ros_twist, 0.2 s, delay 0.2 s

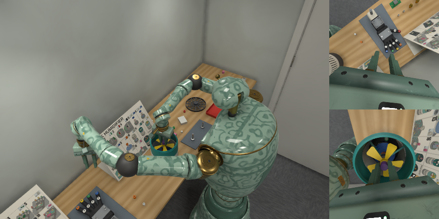R 381 131 213, 1 0 -100, 98 19 1, 21. L 519 503 320, -22 26 -94, 74 67 1, 28. Base. Camera -170 737 1251, 47 -55 -69, -79 -61 -6

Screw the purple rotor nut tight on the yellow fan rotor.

right_twist: {linear: {x: -0.003, y: -0.001, z: 0.000}, angular: {x: 0.00, y: 0.00, z: -2.18}}
right_gripper: {position: 0.017}
left_twist: {linear: {x: 0.000, y: 0.000, z: 0.000}, angular: {x: 0.00, y: 0.00, z: 0.00}}
left_gripper: {position: 0.028}
cmd_vel: {linear: {x: 0.000, y: 0.000}, angular: {z: 0.00}}
